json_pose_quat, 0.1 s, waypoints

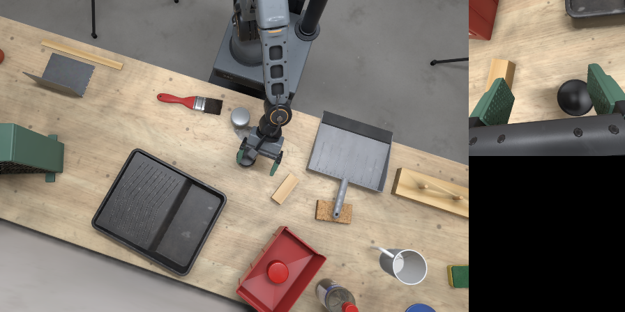R 470 143 121, 71 -3 -70, -5 -100 -1, 94. Camera 629 126 1173, -15 -5 -99, -32 95 0
{"arm": {"position": [0.470, 0.143, 0.121], "rotation": [0.006, 0.921, -0.026, 0.388], "gripper": 0.094}}

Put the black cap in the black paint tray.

{"arm": {"position": [0.450, 0.132, 0.117], "rotation": [0.008, 0.921, -0.026, 0.390]}}
